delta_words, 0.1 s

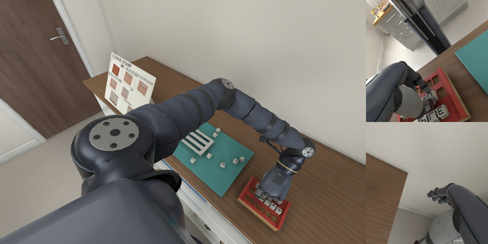R 475 181 -23, 0 100 0, 86 0 52, 96, tips 15 -12 123, 21 106 124, 4 106 125, -13 107 122, -28 104 102. L 284 597 195, -3 100 -3, 68 4 73, 2, tips 15 -36 124, 16 -60 125, 6 -45 63, -10 -43 56, -22 -42 51. Base. Head 59 47. Camera 651, 0 73 68, 100 0 0

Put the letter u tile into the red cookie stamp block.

R right 0 L down 4 tipaway 0 close 2t501488496i502512496m500500501r500500500l501500501 B500500500 E500500
